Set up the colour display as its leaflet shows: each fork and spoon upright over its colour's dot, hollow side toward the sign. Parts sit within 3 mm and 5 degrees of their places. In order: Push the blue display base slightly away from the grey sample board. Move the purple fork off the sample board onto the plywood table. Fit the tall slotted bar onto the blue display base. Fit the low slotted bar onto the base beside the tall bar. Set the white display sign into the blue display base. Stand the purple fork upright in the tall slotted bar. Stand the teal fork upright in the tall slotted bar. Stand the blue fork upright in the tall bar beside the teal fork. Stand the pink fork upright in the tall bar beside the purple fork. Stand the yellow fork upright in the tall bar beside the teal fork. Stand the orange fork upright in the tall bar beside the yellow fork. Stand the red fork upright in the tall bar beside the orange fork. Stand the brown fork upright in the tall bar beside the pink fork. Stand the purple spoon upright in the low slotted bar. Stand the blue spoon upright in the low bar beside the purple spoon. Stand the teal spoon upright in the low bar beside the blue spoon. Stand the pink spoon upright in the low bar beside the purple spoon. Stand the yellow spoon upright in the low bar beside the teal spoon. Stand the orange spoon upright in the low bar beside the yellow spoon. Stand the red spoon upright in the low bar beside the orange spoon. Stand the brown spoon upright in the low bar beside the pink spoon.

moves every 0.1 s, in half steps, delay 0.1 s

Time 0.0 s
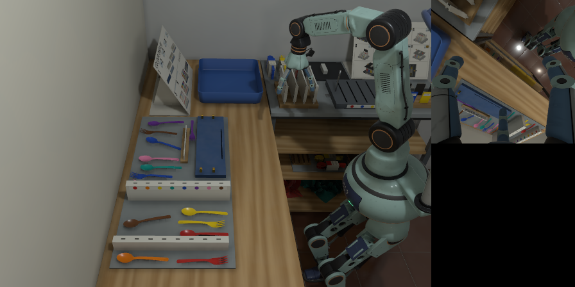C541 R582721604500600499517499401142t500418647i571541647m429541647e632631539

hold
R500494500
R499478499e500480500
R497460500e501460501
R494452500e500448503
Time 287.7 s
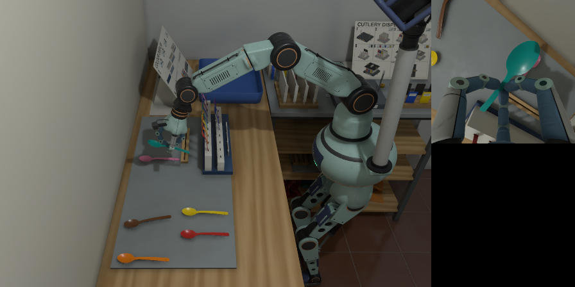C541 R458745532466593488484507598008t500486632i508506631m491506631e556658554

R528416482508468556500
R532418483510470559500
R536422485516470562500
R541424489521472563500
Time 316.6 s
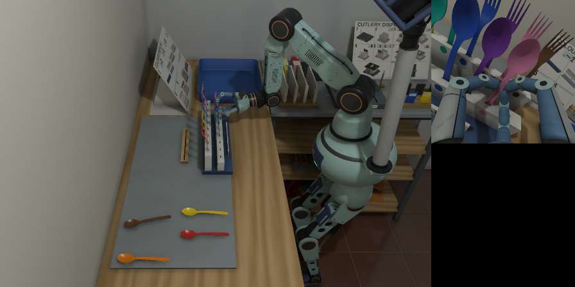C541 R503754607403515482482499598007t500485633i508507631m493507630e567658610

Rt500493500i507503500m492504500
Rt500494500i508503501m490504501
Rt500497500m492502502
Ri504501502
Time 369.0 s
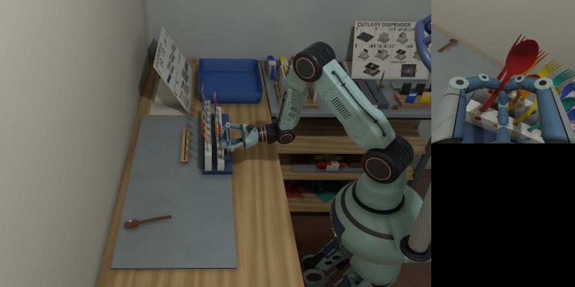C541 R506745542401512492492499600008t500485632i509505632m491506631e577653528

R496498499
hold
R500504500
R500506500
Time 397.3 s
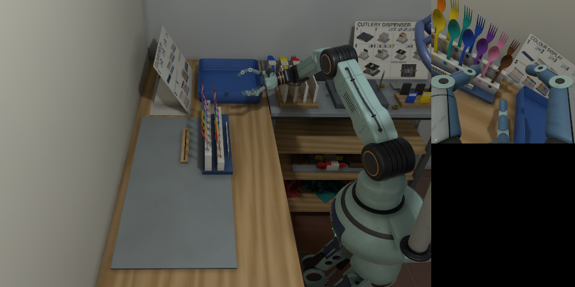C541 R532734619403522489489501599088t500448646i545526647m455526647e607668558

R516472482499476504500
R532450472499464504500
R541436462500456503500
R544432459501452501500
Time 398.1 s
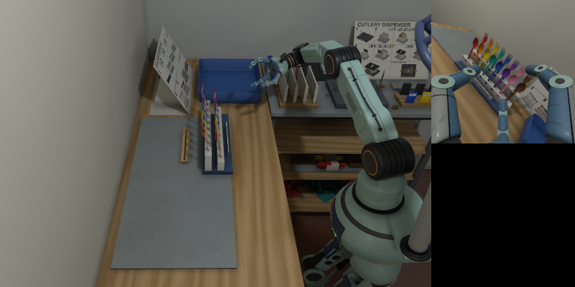C541 R544715606418521447446500584088t500448646i545526647m455526647e611670560

hold
hold
hold
hold
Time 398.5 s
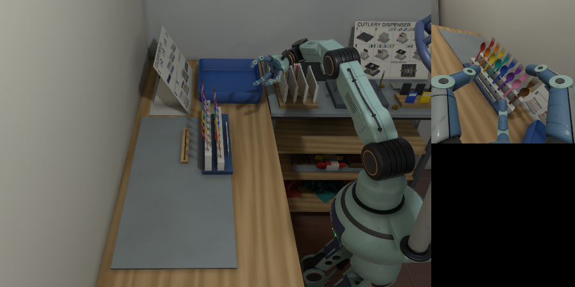C541 R546714605422522442441501580088t500448646i545526647m455526647e611671561

hold
hold
hold
hold
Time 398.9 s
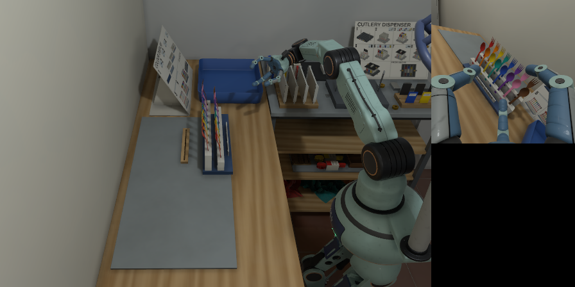C541 R546714605422522442441501580088t500448646i545526647m455526647e611671561

hold
hold
hold
hold
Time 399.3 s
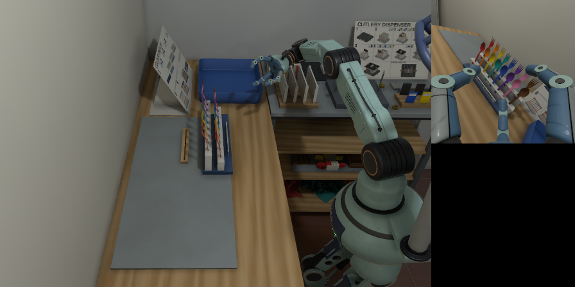C541 R546714605422522442441501580088t500448646i545526647m455526647e611671561

done
